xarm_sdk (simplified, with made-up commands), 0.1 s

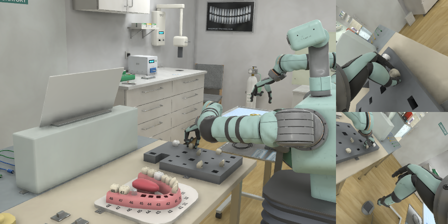R 350 -370 246, -1 -1 -100, 99 11 -1, 48, tips 13 -2 104, 13 80 105, 5 37 62. L 577 -132 48, 0 0 -100, -100 2 0, 14, tips 13 -21 104, 12 -59 105, 5 -36 62. Base. Camera -104 1231 556, 50 -84 -23, -86 -52 2
right.set_servo_cartesian([349.9, -369.7, 245.6, -179.4, 0.3, 96.5])
right.set_gripper_position(508)
right.move_thumb(12.9, -2.3, 104.1)
right.move_index(12.9, 80.4, 105.3)
right.move_middle(5.2, 36.5, 62.1)
left.set_servo_cartesian([576.6, -131.8, 47.8, 180.0, 0.2, -91.3])
left.set_gripper_position(147)
left.move_thumb(12.5, -21.1, 104.5)
left.move_index(12.4, -59.0, 105.1)
left.move_middle(5.4, -36.3, 62.0)
base.move(0.0, 0.0, 0.0)

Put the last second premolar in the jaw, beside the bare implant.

right.set_gripper_position(507)
right.move_thumb(12.9, -2.2, 104.2)
right.move_index(13.0, 80.5, 105.3)
right.move_middle(4.8, 36.7, 61.6)
left.set_servo_cartesian([576.8, -131.5, 47.7, 180.0, 0.2, -91.3])
left.set_gripper_position(91)
left.move_thumb(12.6, -25.1, 104.5)
left.move_index(12.4, -55.7, 105.0)
left.move_middle(5.4, -36.4, 62.2)
base.move(0.0, -0.1, 0.0)
